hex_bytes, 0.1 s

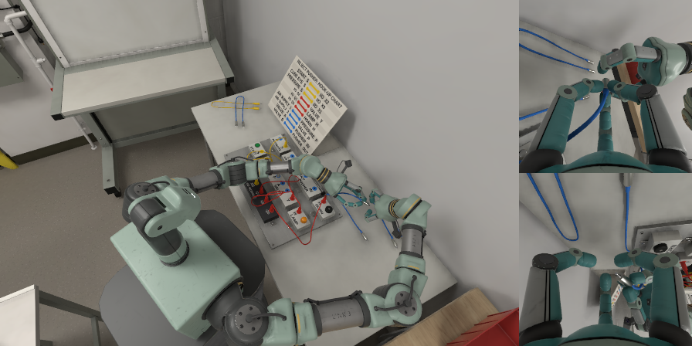R 429 936 497, -10 86 49, -95 -23 20, 29, tips 0 -23 132, 20 11 132, -19 11 133. L 382 912 514, 83 28 -48, 23 -96 -15, 7, tips 0 12 145, 10 -6 145, -10 -6 144. Base. Camera 1044, 0 82 57, 100 0 0

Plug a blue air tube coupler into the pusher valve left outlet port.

8197D17E48188007F2CC78008008008008008008008008007E08CC75D8157F87D8DA8800800800800800800800800800800800800
